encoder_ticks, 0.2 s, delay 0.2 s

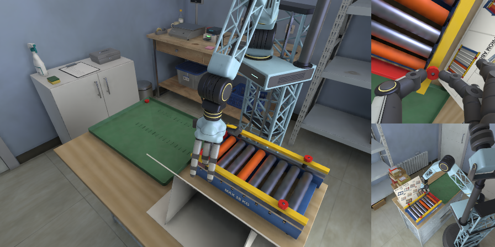R joints -49 41 -12 105 15 32 -21, 571 437 136, 4 4 -100, 65 76 6, 22, tips 0 -24 175, 30 94 176, 0 21 178, -30 94 176. Torso joints 625. Base. Camera 860 930 715, -30 -74 -60, -93 38 0
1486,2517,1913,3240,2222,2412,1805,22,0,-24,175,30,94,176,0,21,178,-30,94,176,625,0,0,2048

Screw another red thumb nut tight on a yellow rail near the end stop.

1354,2548,1750,3234,2360,2448,2226,7,0,-17,173,30,94,176,0,10,174,-30,95,176,626,0,0,2048
